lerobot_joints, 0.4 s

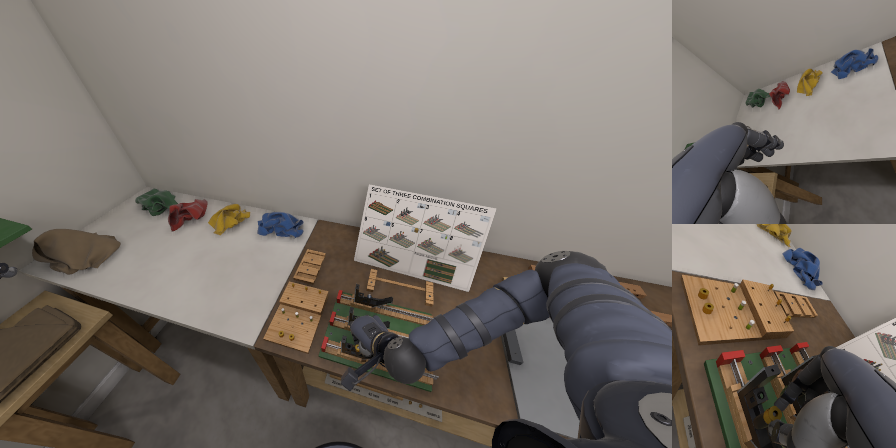R joints 60 48 -118 127 -4 -69 101, 365 -141 79, 6 1 -100, 98 19 6, 2, tips 13 33 124, 16 55 125, 7 45 63, -10 43 56, -22 42 51. L joints 103 97 -68 133 91 -87 37, 370 369 480, 0 0 -100, -100 0 0, 96, tips 15 12 123, 21 -106 124, 4 -106 125, -13 -107 122, -28 -104 102. Torso joints 891. Base. Camera 129 -21 746, 72 -17 -68, -24 -97 0
{"right_j1.pos": 59.6, "right_j2.pos": 47.7, "right_j3.pos": -118.0, "right_j4.pos": 126.5, "right_j5.pos": -4.1, "right_j6.pos": -69.0, "right_j7.pos": 101.0, "right_grip.pos": 3, "right_thumb_x.pos": 12.6, "right_thumb_y.pos": 32.8, "right_thumb_z.pos": 124.0, "right_index_x.pos": 16.1, "right_index_y.pos": 55.4, "right_index_z.pos": 125.1, "right_middle_x.pos": 6.6, "right_middle_y.pos": 45.0, "right_middle_z.pos": 62.8, "right_ring_x.pos": -10.3, "right_ring_y.pos": 42.6, "right_ring_z.pos": 55.7, "right_little_x.pos": -22.0, "right_little_y.pos": 41.7, "right_little_z.pos": 50.7, "left_j1.pos": 103.3, "left_j2.pos": 96.7, "left_j3.pos": -68.5, "left_j4.pos": 133.0, "left_j5.pos": 90.6, "left_j6.pos": -86.6, "left_j7.pos": 36.8, "left_grip.pos": 100, "left_thumb_x.pos": 15.1, "left_thumb_y.pos": 12.0, "left_thumb_z.pos": 123.1, "left_index_x.pos": 21.1, "left_index_y.pos": -105.7, "left_index_z.pos": 124.2, "left_middle_x.pos": 4.0, "left_middle_y.pos": -106.2, "left_middle_z.pos": 125.3, "left_ring_x.pos": -12.5, "left_ring_y.pos": -106.9, "left_ring_z.pos": 121.5, "left_little_x.pos": -28.1, "left_little_y.pos": -104.4, "left_little_z.pos": 102.2, "t1.pos": 890.9, "forward.pos": 0.0, "left.pos": 0.0, "turn_left.pos": 0.0}

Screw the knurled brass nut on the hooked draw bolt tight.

{"right_j1.pos": 47.8, "right_j2.pos": 33.2, "right_j3.pos": -103.2, "right_j4.pos": 120.8, "right_j5.pos": 8.0, "right_j6.pos": -106.2, "right_j7.pos": 126.6, "right_grip.pos": 0, "right_thumb_x.pos": 18.5, "right_thumb_y.pos": 47.7, "right_thumb_z.pos": 118.9, "right_index_x.pos": 17.6, "right_index_y.pos": 44.7, "right_index_z.pos": 121.4, "right_middle_x.pos": 6.5, "right_middle_y.pos": 44.8, "right_middle_z.pos": 63.3, "right_ring_x.pos": -10.7, "right_ring_y.pos": 43.0, "right_ring_z.pos": 55.4, "right_little_x.pos": -21.6, "right_little_y.pos": 41.8, "right_little_z.pos": 50.5, "left_j1.pos": 103.2, "left_j2.pos": 96.9, "left_j3.pos": -68.6, "left_j4.pos": 132.8, "left_j5.pos": 90.5, "left_j6.pos": -86.4, "left_j7.pos": 36.6, "left_grip.pos": 100, "left_thumb_x.pos": 15.1, "left_thumb_y.pos": 12.0, "left_thumb_z.pos": 123.1, "left_index_x.pos": 21.1, "left_index_y.pos": -105.7, "left_index_z.pos": 124.2, "left_middle_x.pos": 4.0, "left_middle_y.pos": -106.2, "left_middle_z.pos": 125.3, "left_ring_x.pos": -12.5, "left_ring_y.pos": -106.9, "left_ring_z.pos": 121.5, "left_little_x.pos": -28.1, "left_little_y.pos": -104.4, "left_little_z.pos": 102.2, "t1.pos": 891.0, "forward.pos": 0.0, "left.pos": 0.0, "turn_left.pos": 0.0}
